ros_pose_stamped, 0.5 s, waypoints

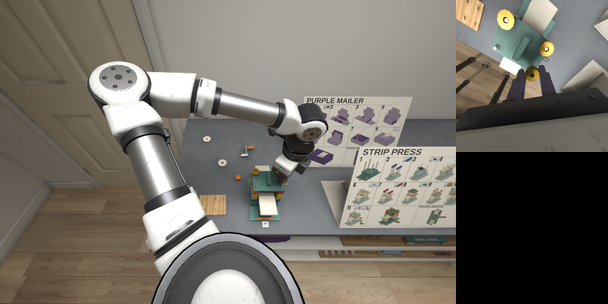R 551 -172 185, 1 1 -100, 72 -69 0, 26. Base. Head 0 50. Camera 247 0 671, 64 0 -77, 0 -100 0
pose: {position: {x: 0.5514, y: -0.1716, z: 0.1847}, orientation: {x: -0.919, y: -0.393, z: -0.004, w: 0.001}}
gripper: {position: 0.0257}
base: {forward: 0.0000, left: 0.0000, turn_left: 0.000}
head: {pan: 0.001, tilt: 0.874}

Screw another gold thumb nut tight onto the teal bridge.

pose: {position: {x: 0.5335, y: -0.1847, z: 0.1805}, orientation: {x: -0.925, y: -0.380, z: 0.000, w: 0.000}}
gripper: {position: 0.0001}
base: {forward: 0.0001, left: 0.0002, turn_left: 0.000}
